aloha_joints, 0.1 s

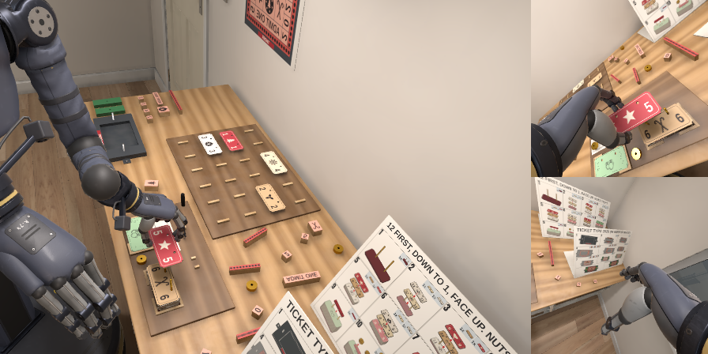R joints 72 44 -49 108 54 -97 47, 572 -215 407, 0 0 -100, 100 0 0, 96, tips 15 -12 123, 21 106 124, 4 106 125, -13 107 122, -28 104 102. L joints 13 3 -36 108 -30 -110 71, 466 121 124, 2 2 -100, -67 -74 -3, 48, tips 15 -14 125, 24 -76 125, 7 -76 125, -10 -43 56, -22 -42 51. Torso joints 791. Base. Camera 880 -425 882, -24 73 -64, 92 39 10
[0.232, 0.057, -0.634, 1.892, -0.520, -1.916, 1.244, 0.50, 0.015, -0.014, 0.125, 0.024, -0.076, 0.125, 0.007, -0.076, 0.125, -0.010, -0.043, 0.056, -0.022, -0.042, 0.051, 1.250, 0.776, -0.850, 1.892, 0.950, -1.701, 0.826, 1.00, 0.015, -0.012, 0.123, 0.021, 0.106, 0.124, 0.004, 0.106, 0.125, -0.013, 0.107, 0.122, -0.028, 0.104, 0.102, 0.791, 0.000, 0.000, 0.000]

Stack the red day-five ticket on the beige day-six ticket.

[0.273, -0.012, -0.683, 1.769, -0.537, -1.891, 1.308, 0.34, 0.016, -0.026, 0.123, 0.024, -0.071, 0.125, 0.006, -0.071, 0.124, -0.010, -0.043, 0.055, -0.021, -0.042, 0.051, 1.251, 0.775, -0.850, 1.892, 0.951, -1.702, 0.827, 1.00, 0.015, -0.012, 0.123, 0.021, 0.106, 0.124, 0.004, 0.106, 0.125, -0.013, 0.107, 0.122, -0.028, 0.104, 0.102, 0.791, 0.000, 0.000, 0.000]
